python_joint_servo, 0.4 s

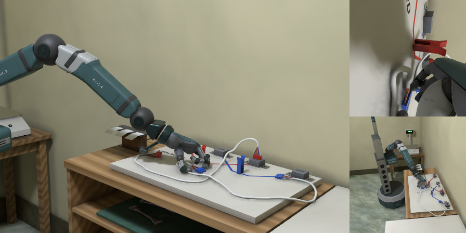R joints 78 54 76 -10 -61, 198 -764 24, -41 -64 -66, 83 -55 2, 24, tips 16 20 106, 16 74 108, 6 44 74. Torso joints 478. Base. Camera -1012 -1205 505, 89 39 -24, 40 -92 2
arm.servo_j([1.363, 0.942, 1.334, -0.169, -1.071])
arm.gripper.move(0.024)
arm.move_thumb(0.016, 0.020, 0.106)
arm.move_index(0.016, 0.074, 0.108)
arm.move_middle(0.006, 0.044, 0.074)
torso.move(0.478)
base.move(0.000, 0.000, 0.000)

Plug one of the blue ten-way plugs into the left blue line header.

arm.servo_j([1.360, 0.956, 1.320, -0.180, -1.072])
arm.gripper.move(0.021)
arm.move_thumb(0.017, 0.023, 0.107)
arm.move_index(0.016, 0.069, 0.108)
